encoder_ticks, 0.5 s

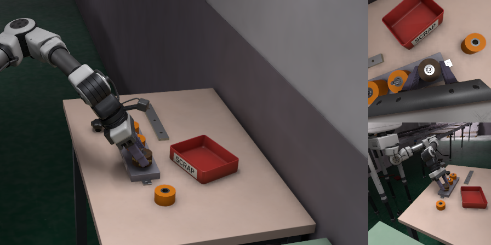R joints -53 102 84 129 107 73 -69, 718 -106 49, 53 -12 -84, -21 -98 1, 49. Torso joints 540. Camera 330 -1386 882, 32 82 -48, 94 -33 5
1440,3210,3008,3512,3267,2875,1264,49,540

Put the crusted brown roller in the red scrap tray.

1437,3238,2952,3491,3202,2897,1292,40,540
